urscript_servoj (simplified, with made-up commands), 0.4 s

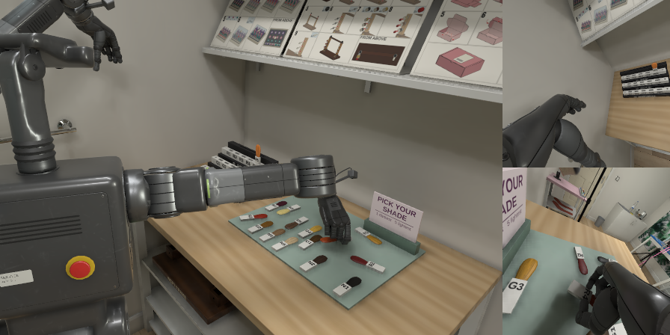R joints 72 104 -89 77 81 -103 158, 111 -733 30, -3 -10 -99, -100 8 2, 10, tips 18 29 107, 18 63 108, 6 45 63, -10 42 57, -22 41 52. L joints 136 -9 -69 39 88 -90 25, 511 -123 508, 7 -4 -100, -86 50 -8, 96, tips 15 12 123, 21 -106 124, 4 -106 125, -13 -107 122, -28 -104 102. Torso joints 223. Base. Camera -660 -179 650, 87 -30 -39, -31 -95 3
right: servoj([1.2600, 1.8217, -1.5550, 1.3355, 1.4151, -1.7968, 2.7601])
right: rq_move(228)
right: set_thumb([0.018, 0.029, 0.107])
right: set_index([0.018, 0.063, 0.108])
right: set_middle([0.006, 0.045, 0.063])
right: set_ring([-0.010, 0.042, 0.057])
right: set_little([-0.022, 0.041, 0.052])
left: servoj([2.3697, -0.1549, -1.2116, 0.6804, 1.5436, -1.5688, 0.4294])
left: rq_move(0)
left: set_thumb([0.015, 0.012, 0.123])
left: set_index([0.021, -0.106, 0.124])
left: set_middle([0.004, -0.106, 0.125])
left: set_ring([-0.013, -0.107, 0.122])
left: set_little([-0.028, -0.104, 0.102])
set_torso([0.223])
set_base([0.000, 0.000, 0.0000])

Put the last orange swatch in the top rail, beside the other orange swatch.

right: servoj([1.2564, 1.8295, -1.4307, 1.3817, 1.3385, -1.8726, 2.4646])
right: rq_move(255)
right: set_thumb([0.018, 0.035, 0.104])
right: set_index([0.019, 0.056, 0.105])
right: set_middle([0.006, 0.045, 0.062])
right: set_ring([-0.011, 0.042, 0.057])
right: set_little([-0.022, 0.042, 0.051])
set_base([0.000, 0.000, 0.0002])
